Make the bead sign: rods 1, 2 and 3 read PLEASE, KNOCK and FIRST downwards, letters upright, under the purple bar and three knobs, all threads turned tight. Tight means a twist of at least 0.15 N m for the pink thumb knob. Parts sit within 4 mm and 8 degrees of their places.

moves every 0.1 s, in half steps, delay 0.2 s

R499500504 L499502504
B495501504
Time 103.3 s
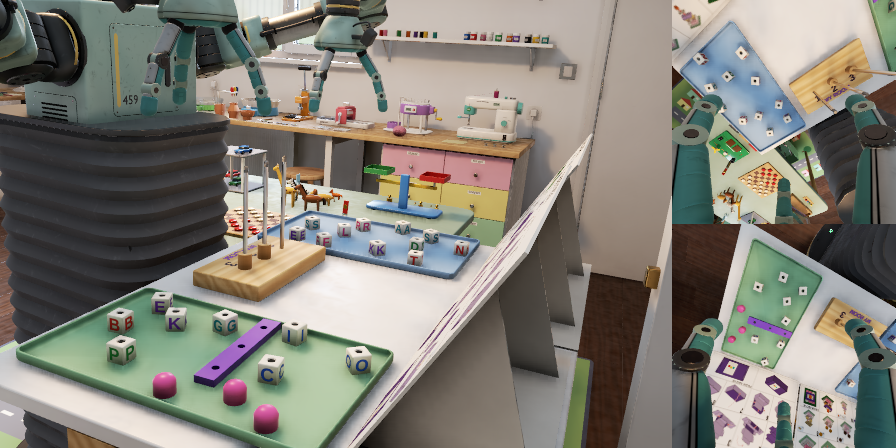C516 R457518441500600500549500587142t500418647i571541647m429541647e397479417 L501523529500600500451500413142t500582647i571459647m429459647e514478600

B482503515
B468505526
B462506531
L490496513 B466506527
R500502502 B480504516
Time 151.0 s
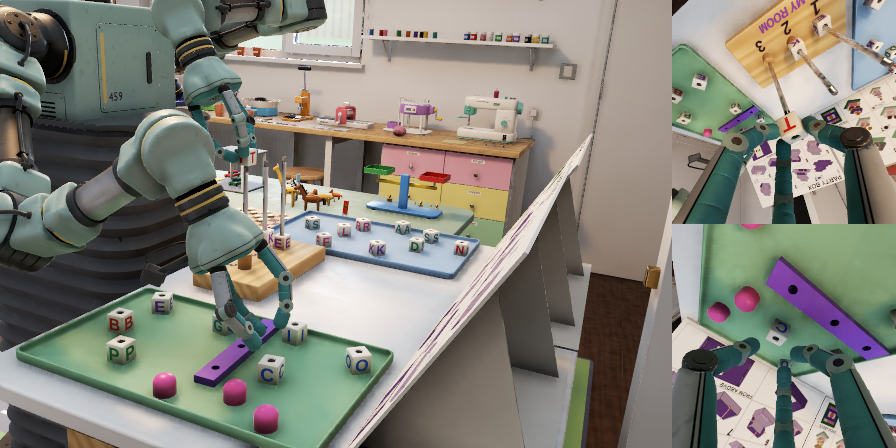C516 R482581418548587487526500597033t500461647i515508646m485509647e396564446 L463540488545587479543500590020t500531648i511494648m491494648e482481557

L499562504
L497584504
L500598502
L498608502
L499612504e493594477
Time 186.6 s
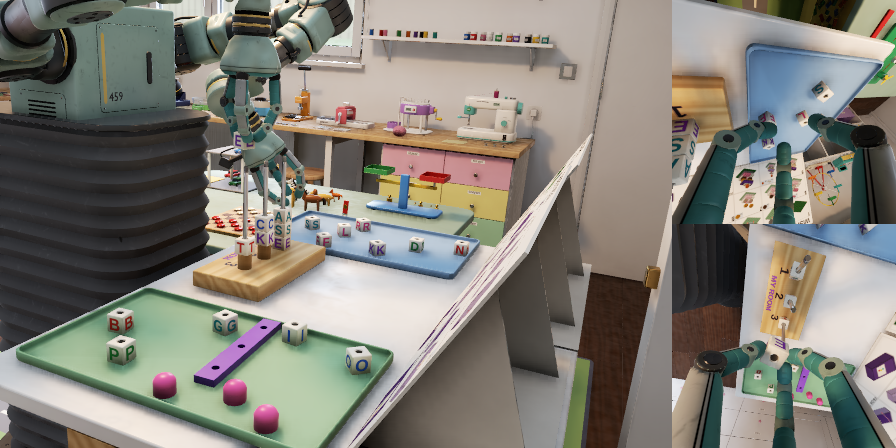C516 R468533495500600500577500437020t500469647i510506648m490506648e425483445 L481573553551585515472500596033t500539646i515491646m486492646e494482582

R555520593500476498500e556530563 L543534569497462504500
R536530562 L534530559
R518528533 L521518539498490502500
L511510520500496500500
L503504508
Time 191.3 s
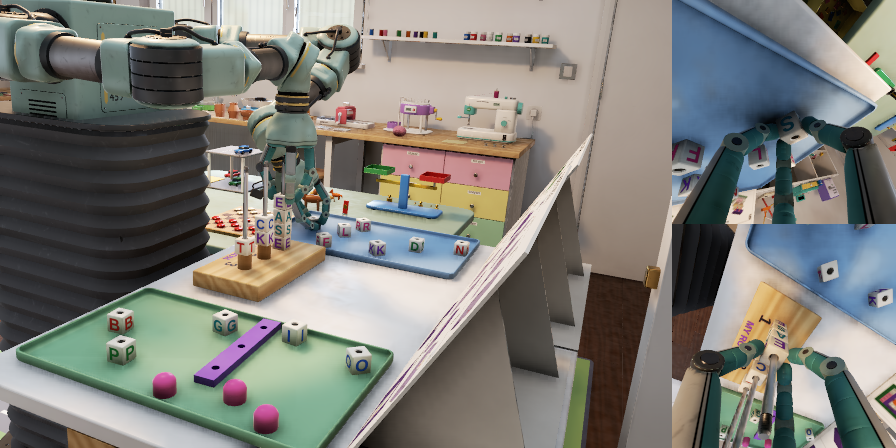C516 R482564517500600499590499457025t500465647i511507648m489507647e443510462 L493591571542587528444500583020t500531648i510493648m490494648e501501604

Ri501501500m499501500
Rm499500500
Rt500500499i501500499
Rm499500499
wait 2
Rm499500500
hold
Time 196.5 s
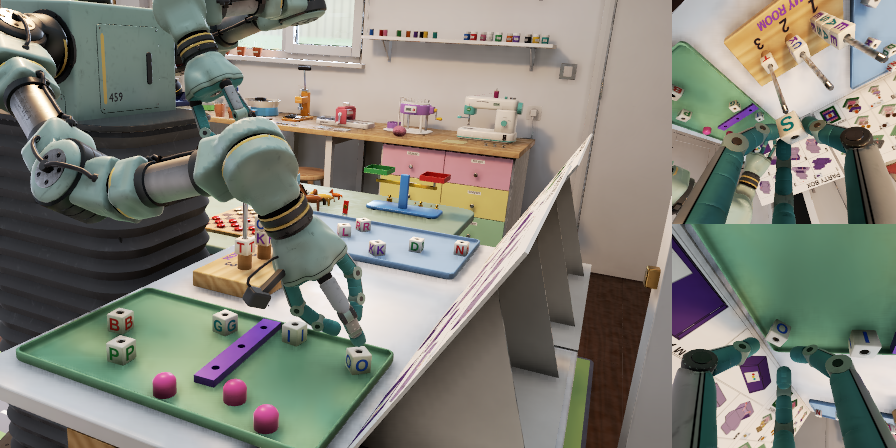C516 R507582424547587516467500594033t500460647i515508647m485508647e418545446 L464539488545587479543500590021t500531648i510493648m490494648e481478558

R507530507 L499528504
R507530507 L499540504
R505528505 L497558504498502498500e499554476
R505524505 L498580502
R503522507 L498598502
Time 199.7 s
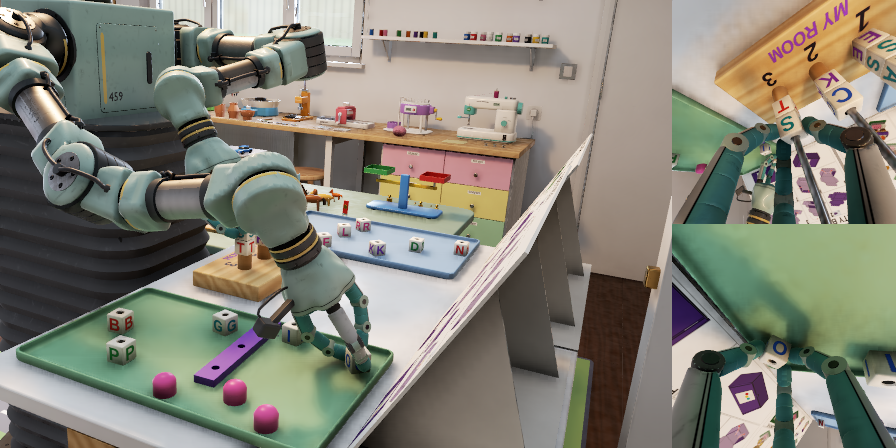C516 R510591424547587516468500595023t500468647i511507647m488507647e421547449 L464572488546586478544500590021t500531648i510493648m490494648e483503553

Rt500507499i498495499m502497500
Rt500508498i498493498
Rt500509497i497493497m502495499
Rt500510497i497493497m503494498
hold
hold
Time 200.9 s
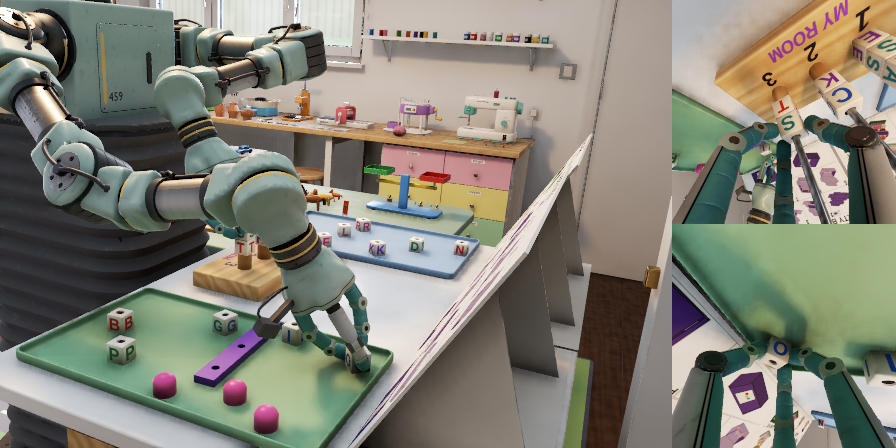C516 R510591424547587516468500595021t500469648i510507648m490507648e421547449 L464572488546586478544500590026t500535647i512493648m488493648e483503553

Lt500502500i501500499m499499499
Lm499500499
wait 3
R497482506e500494498 L498500502e490512486
R495462507e497490492 L494498501e488510484
R488432525500502500500 L483494506
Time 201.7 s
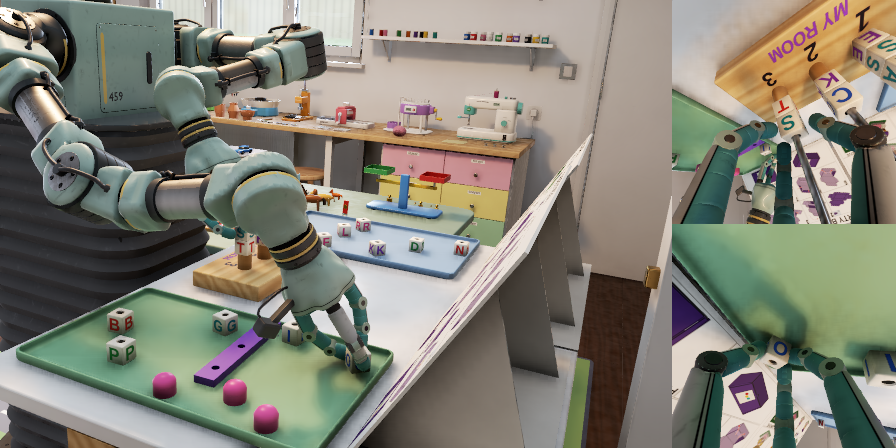C516 R510591424547587516468500595021t500469648i510507648m490507648e421547449 L464572488546586478544500590033t500540647i515492647m485492647e483503553

R480412544500506500500 L467486516
R467406574500514500500 L445476529
R458410599500522500500 L433470545
R449418616500528500500 L449476572502504502500
R446420624500534500500 L482488598503508507500
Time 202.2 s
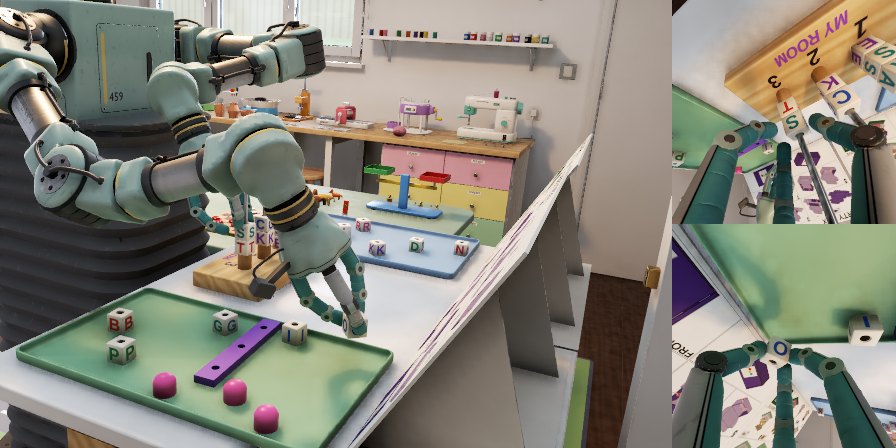C516 R508579430548587515471500596021t500469648i510507648m490507648e417548447 L460570489546586478544500590033t500540647i515492647m485492647e482502552

R446422626500536500500 L519504620506514511500e557506579
R447424628502536500500 L548516630508520513500e578532616
R448424626502536500500 L562524634510524516500e583550643
R448422626502536500500e499468478 L568526633508526513500e576556662
R446422624502538500500e523416469 L574526630508528511500e562558675
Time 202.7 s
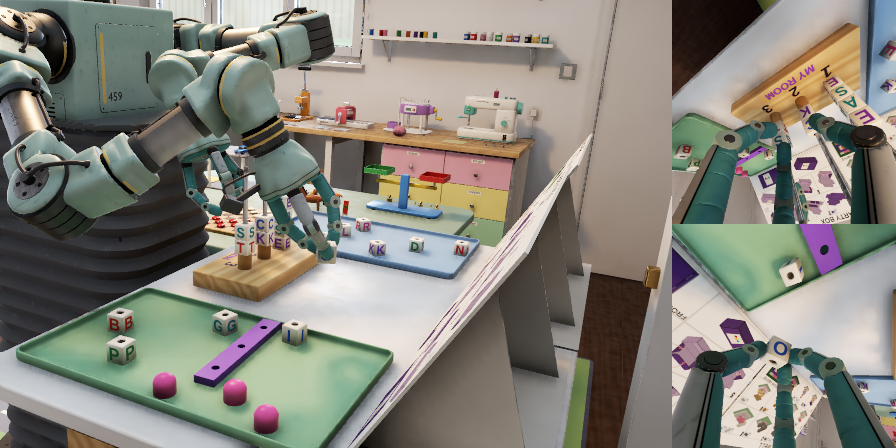C516 R498563452550586503492501600021t500469648i510507648m490507648e411550444 L456568507540589477550500587033t500540647i515492647m485492647e488497562

R448422626502538502500 L579526626507528509500e546558684
R448422626502538502500 L588526622505528505500e529558692
R448424626502538502500 L594524617502528502500
R445426628502538502500 L601524613500526500500
R443432627500536502500 L603524612498526498500
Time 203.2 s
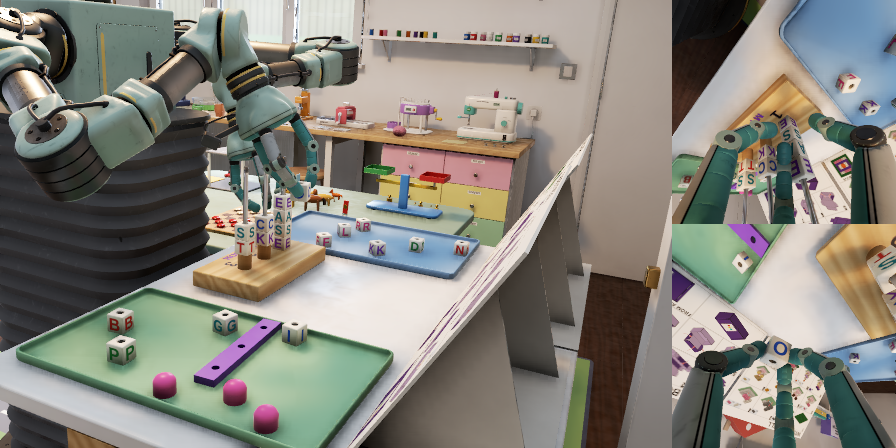C516 R488547476550586491517500598021t500469648i510507648m490507648e418533440 L471572531528593475565500576033t500540647i515492647m485492647e501509600

R443448629500532502500 L603524612495528493500
R444468623500526502500e557364565 L603524612491528491500
R456498597 L605524610487528490500
R469518564 L607522610488528488500
R483524532 L606522606488526488500
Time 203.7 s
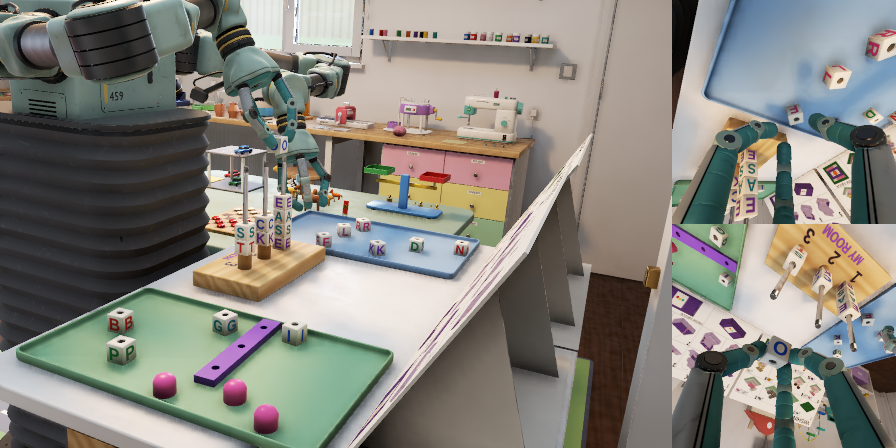C516 R477535500547586480539500592021t500469648i510507648m490507648e432498448 L491577553524592469578501563033t500540647i515492647m485492647e495518641

R492516513502502500500 L599520601487522490500
L581516584
L561512565495508495500
L537508540
hold
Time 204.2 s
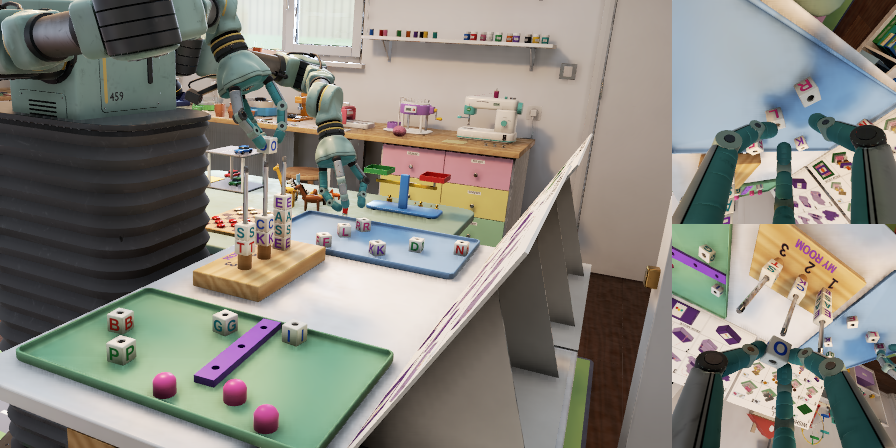C516 R473538508545587479543500590021t500469648i510507648m490507648e437494454 L510581572524587457587501550033t500540647i515492647m485492647e480518667

hold
hold
hold
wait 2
R501502504
hold
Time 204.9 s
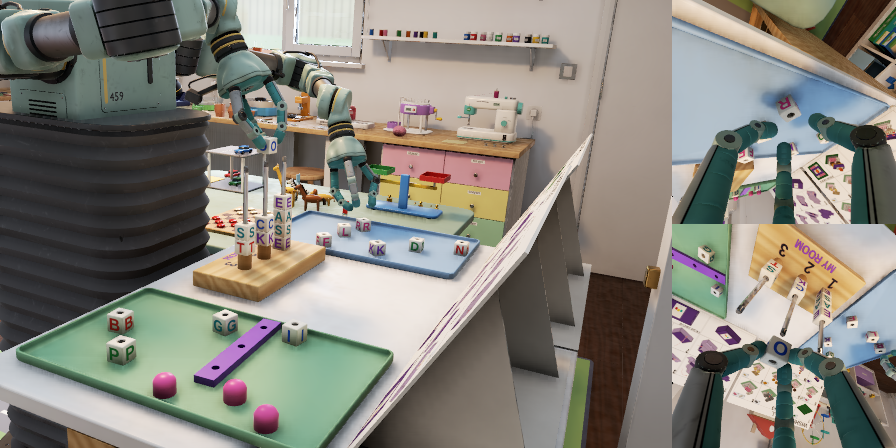C516 R473538508545587479543499590021t500469648i510507648m490507648e437494454 L515582577525587456587500549033t500540647i515492647m485492647e478518669

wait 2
R497510504 L500506502
R497518504 L500510500
R497526504498498498500 L500520498
R497526504 L501526496
R497532504500498498500 L503532496
R497538504500498498500 L503534496
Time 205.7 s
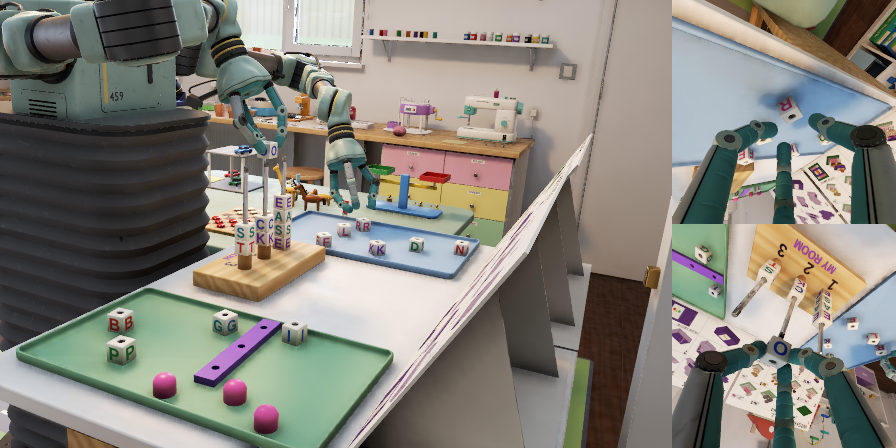C516 R473540508545587479543499590021t500469648i510507648m490507648e437496454 L515583577524587456587500549033t500540647i515492647m485492647e478518669

R499560504e488574482 L505532497e512512484
R500580502e488596484 L503528494
R500598502e484614486 L505524497
R500604502e478616485 L502522498
R499588504e477600489 L502518498
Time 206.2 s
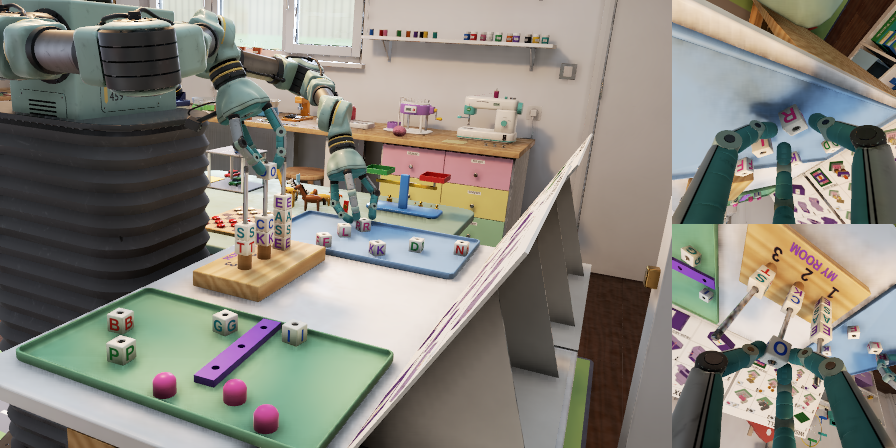C516 R473551508547586480542499591020t500469648i510507648m490507648e437505453 L516589575524587456587500549033t500540647i515492647m485492647e479521667

R497566504m502497498 L500514498
R497538504m503496498 L500510500
hold
Rm503493497
R499502504
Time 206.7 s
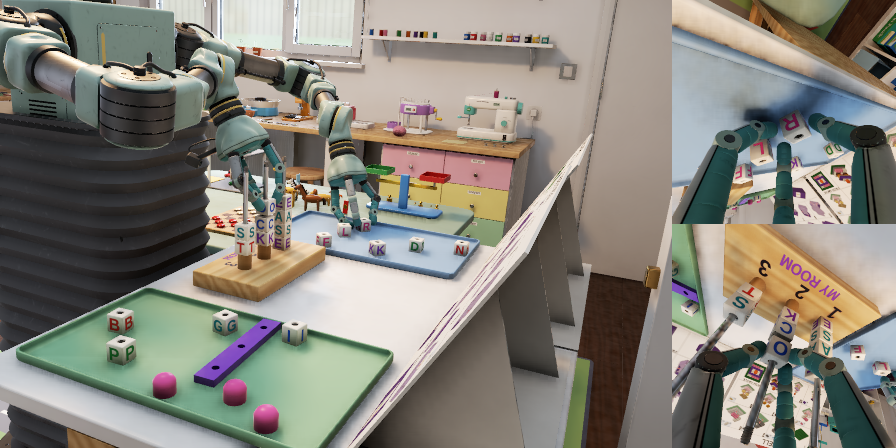C516 R473565508547586480542499591020t500469648i510507648m490507648e436522453 L516592574524587456587500549033t500540647i515492647m485492647e480522666

hold
hold
Lt500494500i497501500m503501500
Lt500495500
Lt500495500
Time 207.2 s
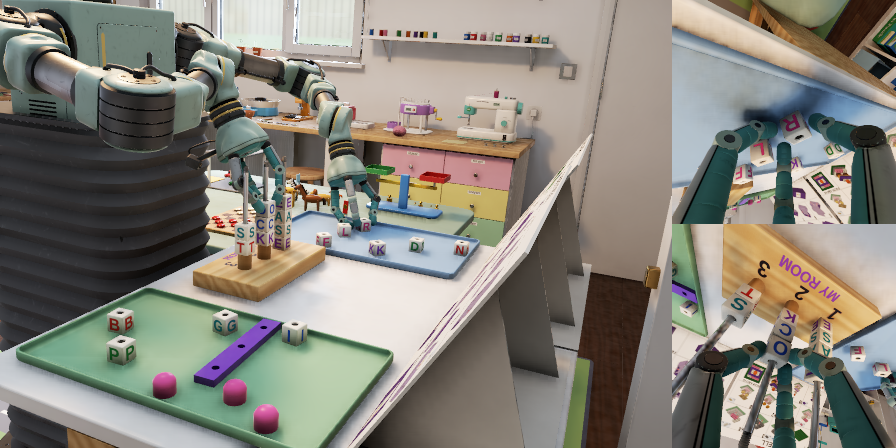C516 R473565508547586480542499591020t500469648i510507648m490507647e435523453 L516592574524587456587500549033t500540647i515492647m485492647e480522666

Lt500495500i498502500m502502500
Lt500495500i498502500m502502500
Lt500495500i498502500m502502500
Lt500495500i498502500m502502500
Lt500494500i498502500m502502500
Lt500493499
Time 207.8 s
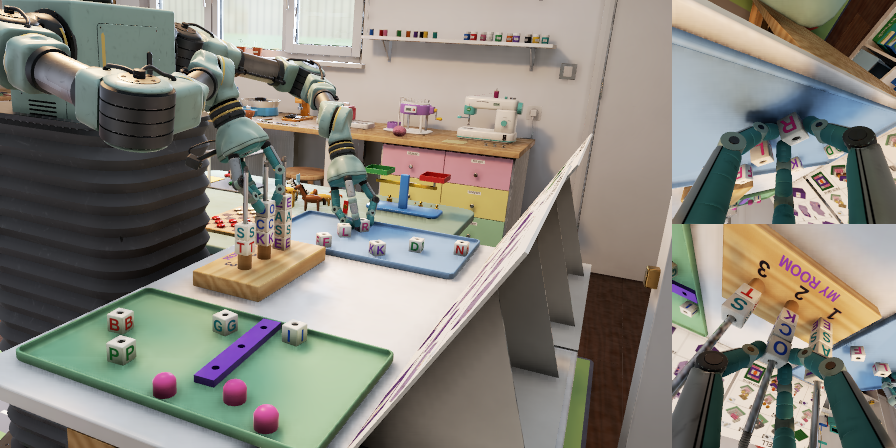C516 R473565508547586480542499591020t500469648i510506648m490507647e435523454 L516592574525587456587500549023t500532647i512493647m489493647e480522666

Lt500491498i498503500m502503500
Lt500490497i498505499m502505499
Li497506498m503506498
hold
hold
Rt500495500i503501500m497501500
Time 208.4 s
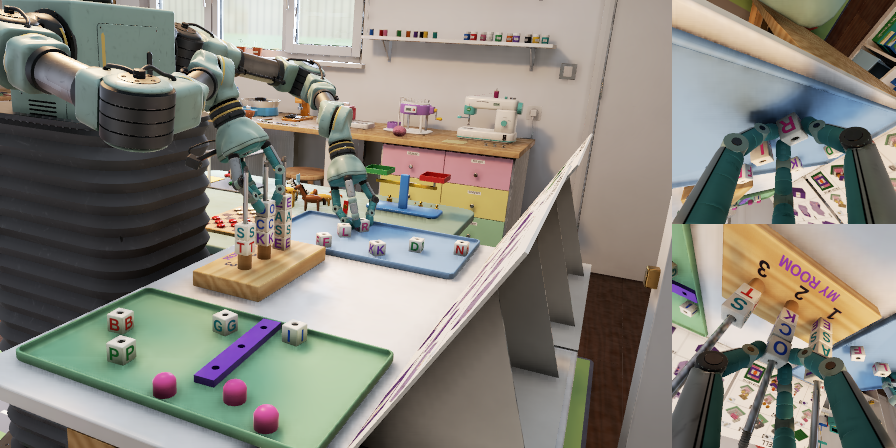C516 R473565508547586480542499591020t500469648i510506648m490507647e435523454 L516591575525587456587500549021t500530648i511493648m489493648e480522666

Rt500496499
hold
Rt500496499i503502500m497502500
Rt500494500
Rm498501500
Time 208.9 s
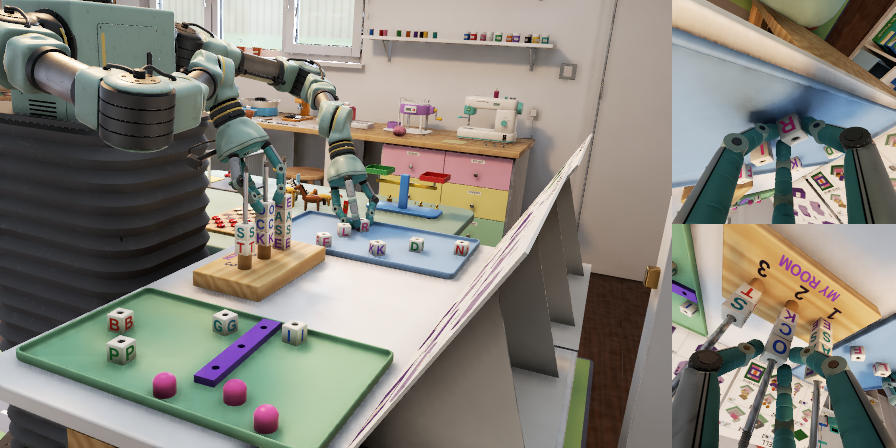C516 R473565508547586480542499591026t500465647i512507648m488508647e435523454 L516591575525587456587500549021t500530648i511493648m489493648e480522666

Ri501500499
Rt500499500m499500499
Rt500501500
Rt500501500i501500500
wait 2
R499500506 L500486502
R499496508 L498466500
R499484508 L492434485
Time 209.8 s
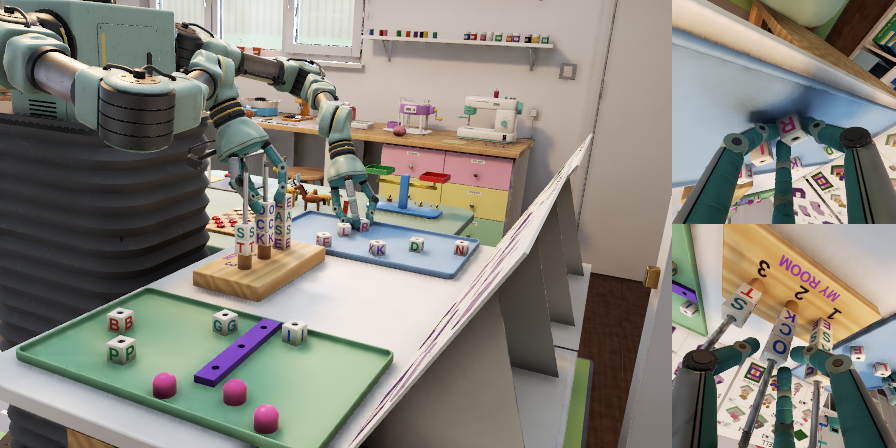C516 R473565508547586480542499591033t500461647i515508647m485509646e435523454 L516591575525587456587500549021t500530648i511493648m489493648e480522666

R495464507 L479412467498498500500
R491430509 L462402442500492500500
R487398508500504500500e504390488 L447404420500486500500
R487374506503516505500e500354498 L439408406500480500500
R490366499505532509500e492338503 L436412400500476500500
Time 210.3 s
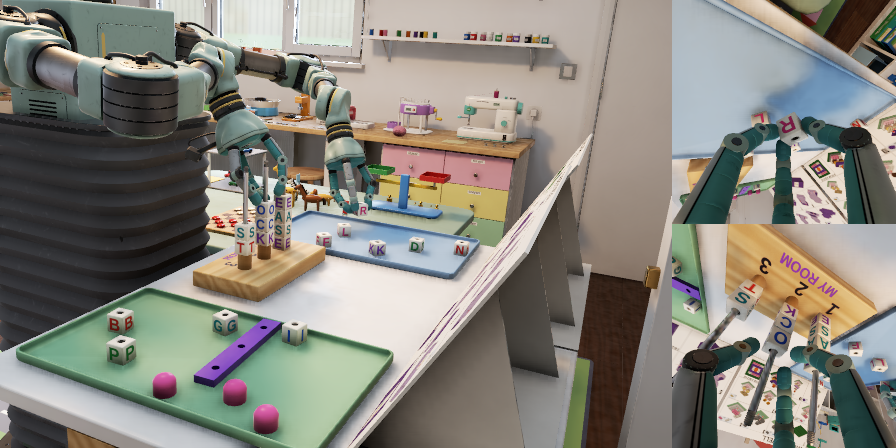C516 R473562508547586479542499591033t500461647i515508647m485509646e437517454 L514581571525586456587500549021t500530648i511493648m489493648e482518665

R503384468508550513500e471358488 L436414398500474500500
R518410434512562516500e454398469 L434414398500472500500
R533448400516570516500e443450447 L434412398498472500500
R543478381518574517500e444490439 L434412398498472500500
R547506371518576515500 L434414398500472500500
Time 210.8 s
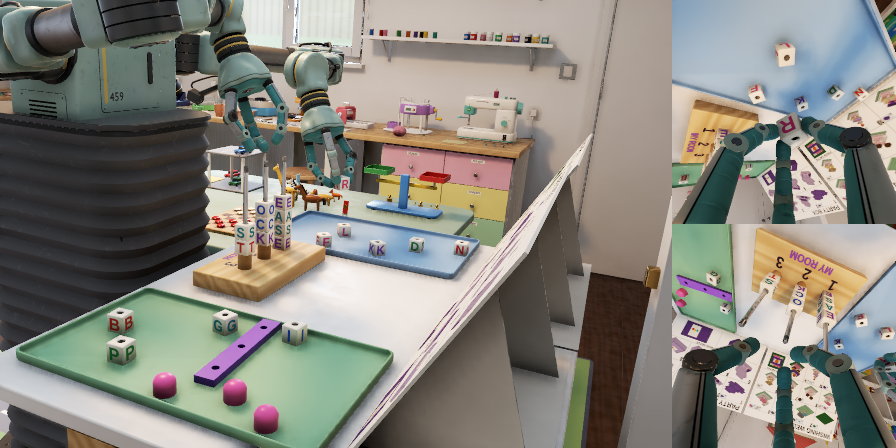C516 R472537505537589473561499579033t500461647i515508647m485509646e436488455 L501561550531587461578500562021t500530648i511493648m489493648e494510644

R549524372518576513500 L434416398500472502500
R546542373519576511500 L432420395500472502500
R546558379521574507500 L428426393500472500500
R541576387521574505500e475576462 L425438386500472500500
R537590394522574503500 L424450382500472500500
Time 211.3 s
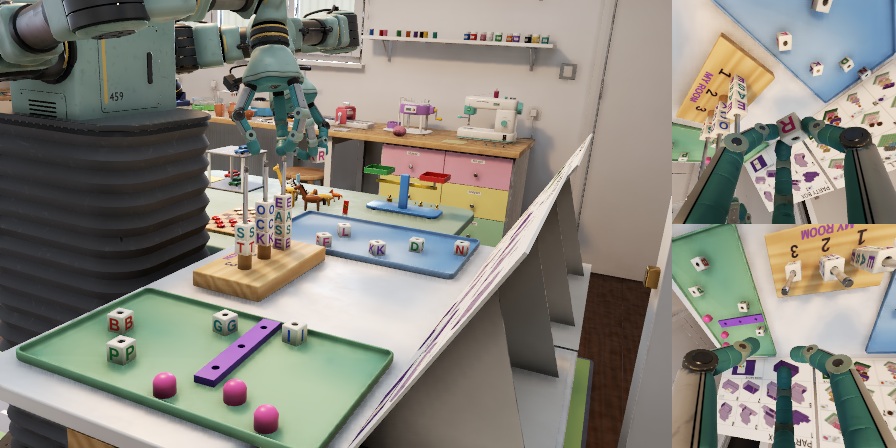C516 R480537483514595472590499544033t500461647i515508647m485509646e428488446 L490546531537587467567500575021t500530648i511493648m489493648e500489613

R534600404522574501500 L421466377498472500500
R531606408523574497500 L421480377498474500500
R529610411521574495500 L420494379498478500500e409468331
R529610413521574493500 L425502386498484500500e413492348
R528610415517566492500 L442518413
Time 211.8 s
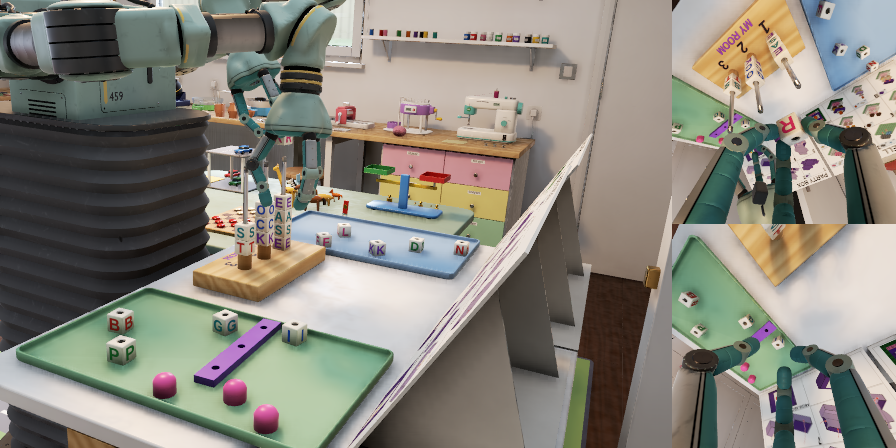C516 R488554459498599486599500489033t500461647i515508647m485509646e426502442 L475534505543587476550500587021t500530648i511493648m489493648e489470579

R528606419515556492500 L462528444
R522588434509538493500 L480526473
R517564454
R510538475
hold
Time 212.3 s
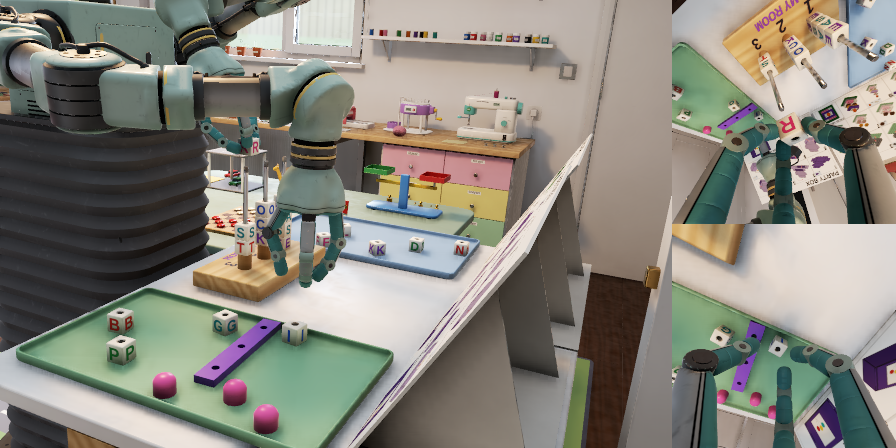C516 R493574444499600499587501450033t500461647i515508647m485509646e425517441 L464537489545587479543500590021t500530648i511493648m489493648e478470559

hold
L499502504
hold
hold
hold
hold
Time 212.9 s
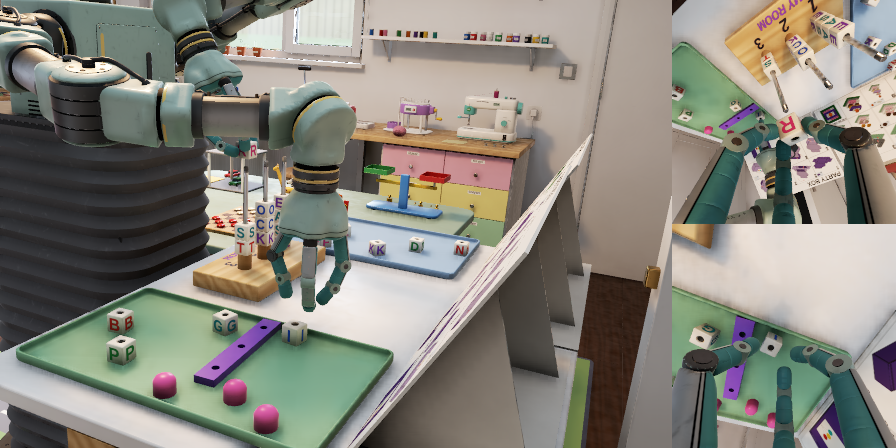C516 R495580439500600500584500445033t500461647i515508647m485509646e426520442 L464538488545586478543500590021t500530648i511493648m489493648e478470559

R498500502 L499500506
hold
L499500506500498500500
L499500504
hold
L500500502500500500500
hold
L499502504
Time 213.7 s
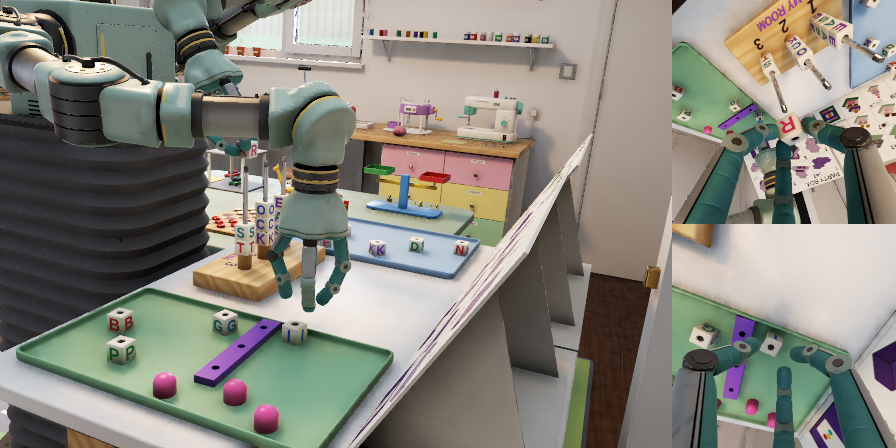C516 R495580439500600500584500445033t500461647i515508647m485509646e426520442 L464538488545587478543500590021t500530648i511493648m489493648e478470559

L497512504
L495520503
L495526503
L497526504500502500500
L497530504
L499538504500502498500
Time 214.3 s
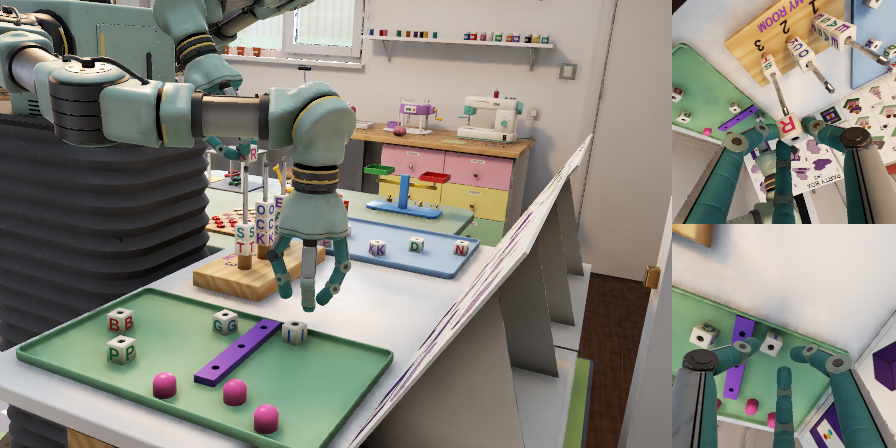C516 R495580439500600500584500445033t500461647i515508647m485509646e426520442 L464539488545587478543500590021t500530648i511493648m489493648e478471558

L499558504498502498500
L497580504
L497598504e501576464
L497606504e501586464
L499590504
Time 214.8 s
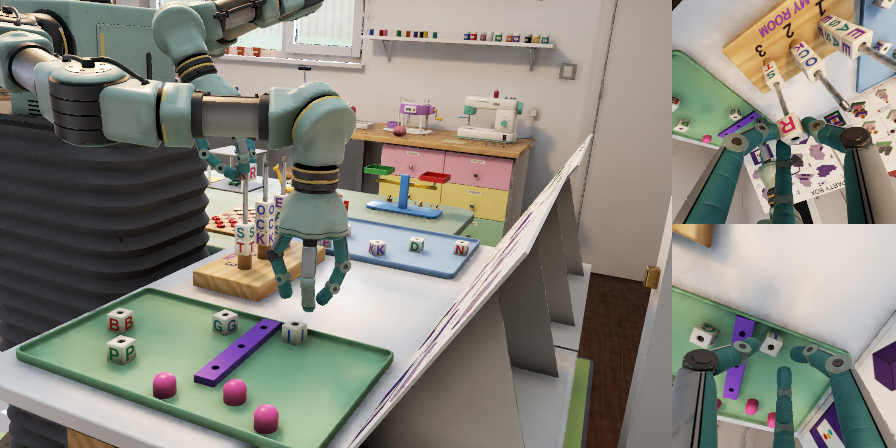C516 R495580439500600500584500445033t500461647i515508647m485509646e426520442 L463547488545586478544500590021t500530648i511493648m489493648e479477556

L499566504
L497538504
hold
hold
hold
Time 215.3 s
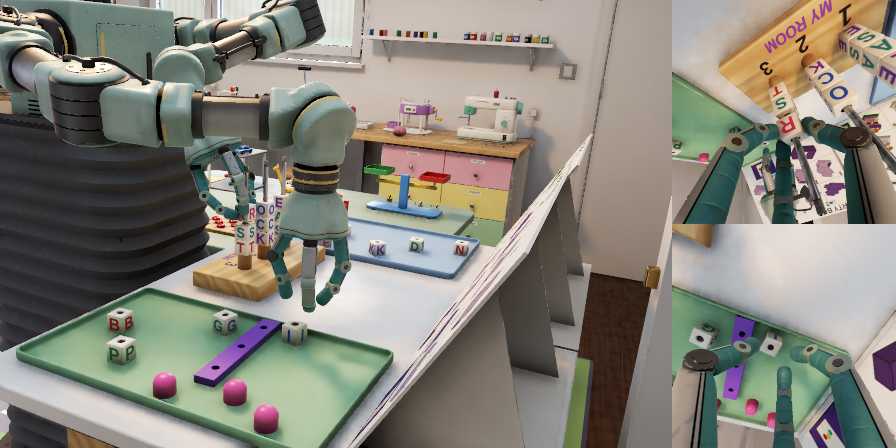C516 R495580439500600500584500445033t500461647i515508647m485509646e426520442 L463565488545586477544500590021t500530648i511493648m489493648e481489553

hold
Lt500505499i503498500m497498500
Lt500504499
hold
Lt500506500
Lt500506500i501500499m499500499
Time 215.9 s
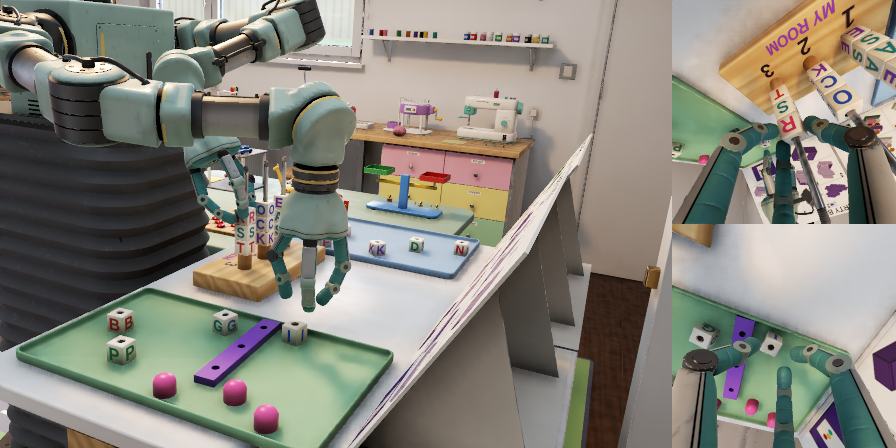C516 R495580439500600500584500445033t500461647i515508647m485509646e426520442 L463565488545586477544500590027t500534647i513491648m487492648e481490553

Li501500499m498500499
Li502500499
Li501500499m499500499
hold
Lt500499500
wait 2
L498500502
L496498501
L485494506
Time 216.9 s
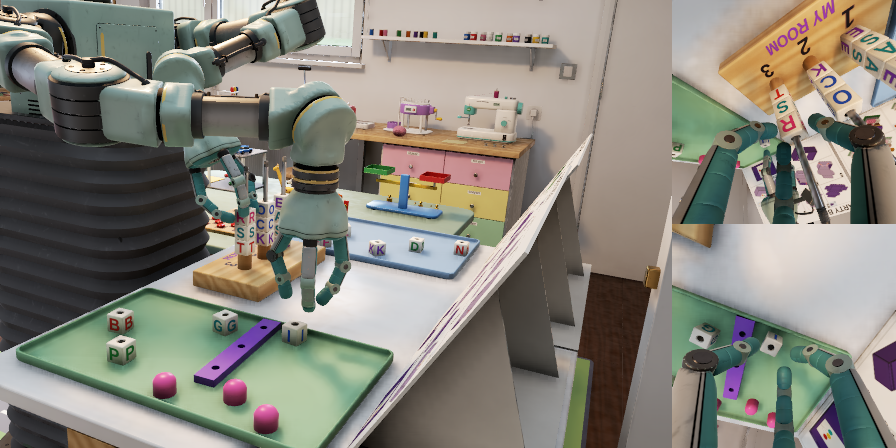C516 R495580439500600500584500445033t500461647i515508647m485509646e426520442 L463565488545586477544500590033t500539647i514491646m485492646e481490553

L472488514
L450478527
L435470541
L448474567500496500500
L473486591500490500500e491458507
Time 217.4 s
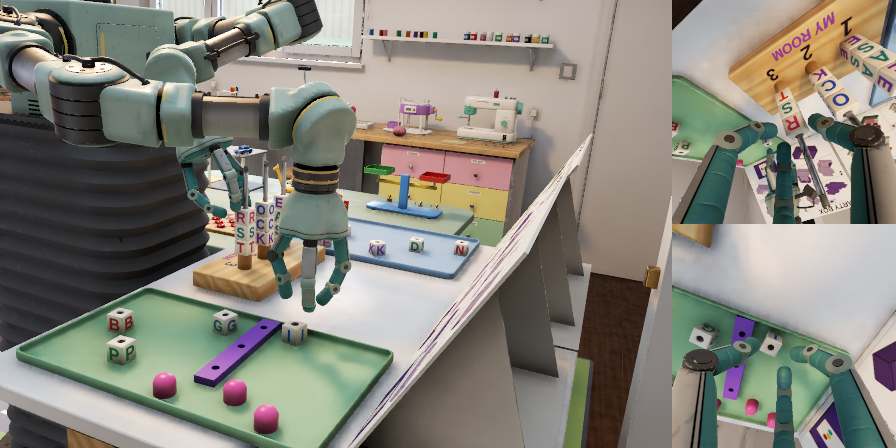C516 R495580439500600500584500445033t500461647i515508647m485509646e426520442 L458563490545586477544500590033t500539647i514491646m485492646e479487552

L512504613502480500500e512472528
L539516623502474500500e526482542
L556524627502468500500e535488551
L562526628500466500500
L564526628500466500500
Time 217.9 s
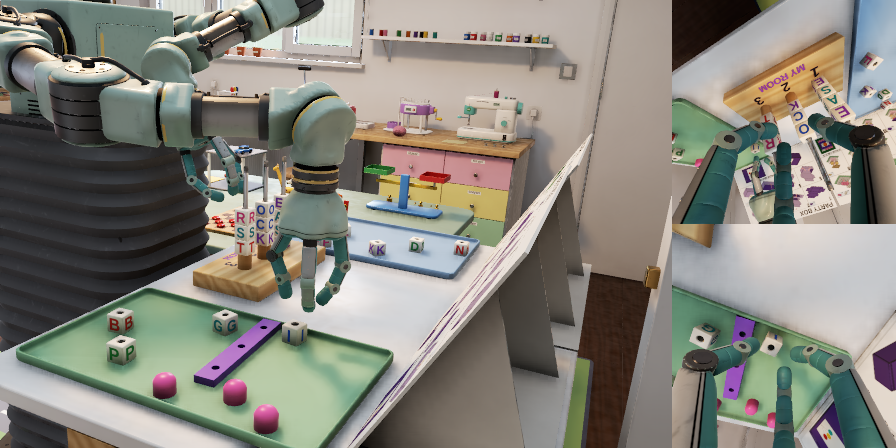C516 R495580439500600500584500445033t500461647i515508647m485509646e426520442 L457562509547586482535500594033t500539647i514491646m485492646e479478556

L567528627500466500500
L573530622502466500500e545512577
L581534615500466500500
L592540604500466502500
L602544593500466500500
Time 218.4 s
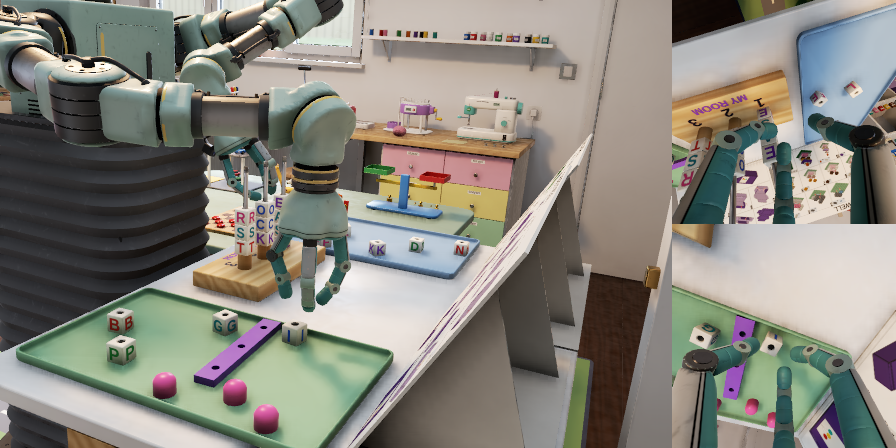C516 R495580439500600500584500445033t500461647i515508647m485509646e426520442 L470567533550586493513500599033t500539647i514491646m485492646e488477571

L609546582500466500500
L613548575502466500500
L615548569500470500500e525548593
L610546564500474500500e520550586
L591538555500482500500
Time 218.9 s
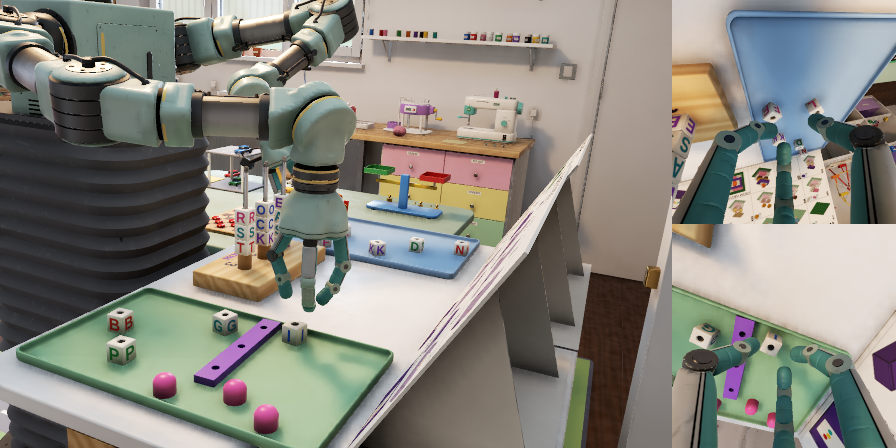C516 R495580439500600500584500445033t500461647i515508647m485509646e426520442 L489574549550587504492500600033t500539647i514491646m485492646e498485593

L567528542
L539518526
hold
hold
hold
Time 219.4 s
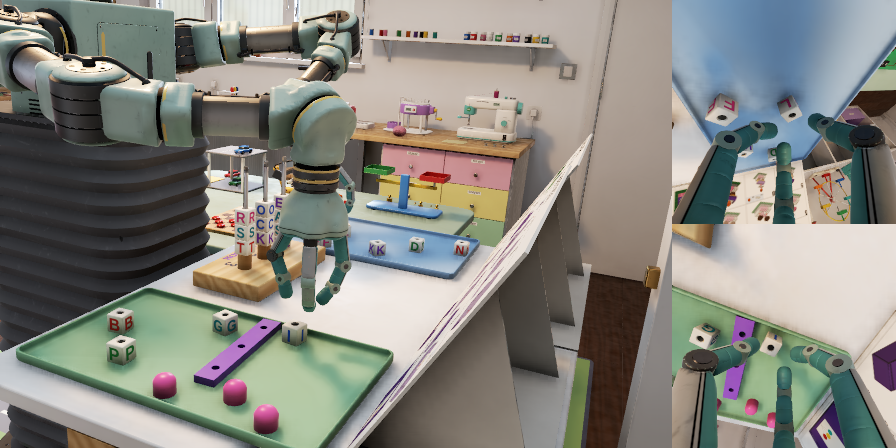C516 R495580439500600500584500445033t500461647i515508647m485509646e425519442 L506581559548587510480500598033t500539647i514491646m485492646e501493610

hold
hold
hold
L500502502
L500502500
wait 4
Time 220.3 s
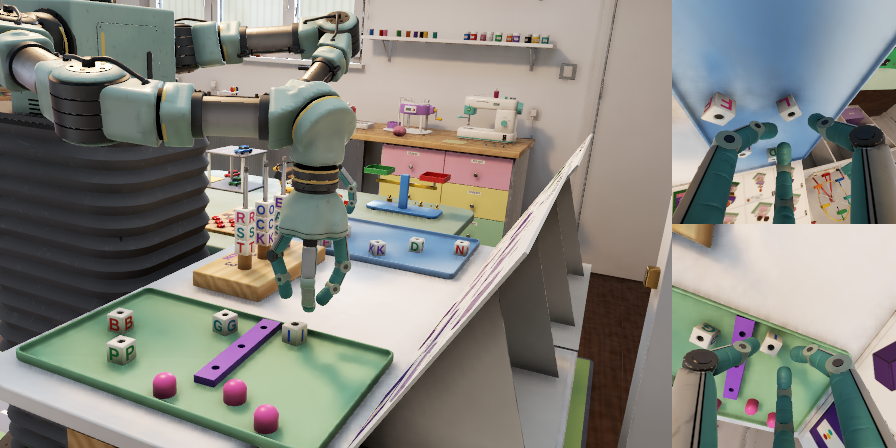C516 R495580439500600500584500445033t500461647i515508647m485509646e425520442 L506581559549587510480500598033t500539647i514491646m485492646e501494610

L502514502
L506528503
L512544504
L516552504
L514548504
L509538505
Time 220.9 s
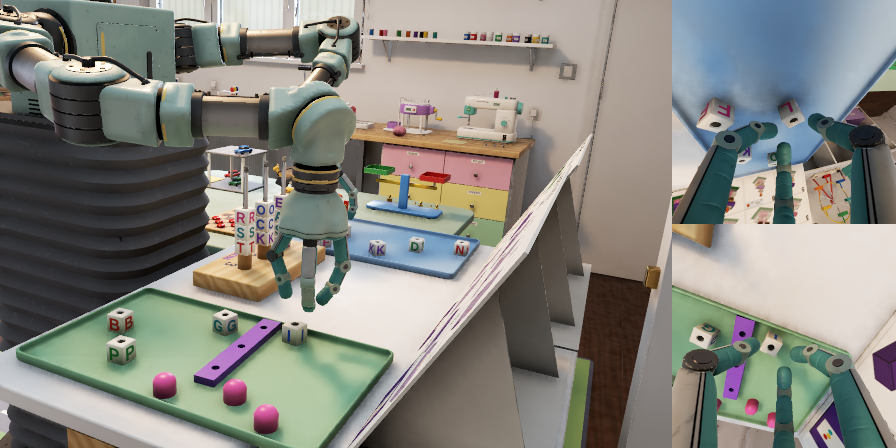C516 R495580439500600500584500445033t500461647i515508647m485509646e425519442 L507585559549587510480500598033t500539647i514491646m485492646e501496610

L505524505
hold
hold
hold
hold
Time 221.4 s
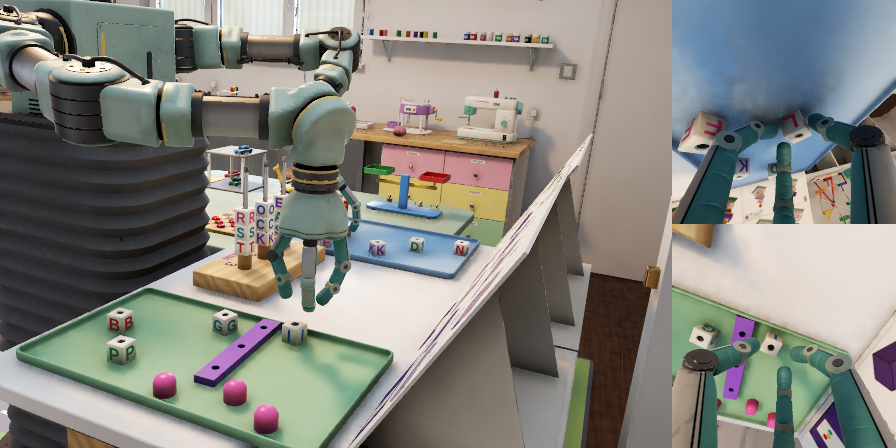C516 R495580439500600500584500445033t500461647i515508647m485509646e425519442 L509591559549587510480500598033t500539647i514491646m485492646e502502610

Lt500494500i498502500m503502500
hold
Lt500494500i498502500
Lt500494500i497502500m503501500
Lt500494500m503501500
Lt500494499m502502500
Lt500492499i498502500m502503500
